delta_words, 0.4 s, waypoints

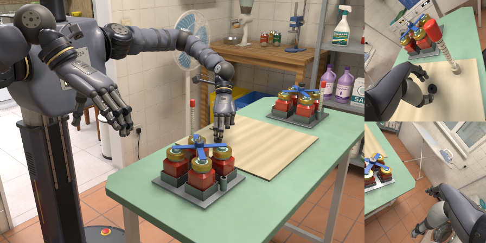R -166 270 625, 0 100 0, 96 0 -28, 96, tips 15 -12 123, 21 106 124, 4 106 125, -13 107 122, -28 104 102. L 124 507 1091, 0 100 0, 10 0 100, 40, tips 15 -19 125, 23 -74 125, 6 -74 125, -10 -40 66, -21 -39 59. Base. Camera 557, 0 39 92, 100 1 0

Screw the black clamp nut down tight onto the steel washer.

R near 1 L right 1 down 3 away 3 tipaway 0 open 1t500501500i500500500m500500500r499500500l500500500 B500500500
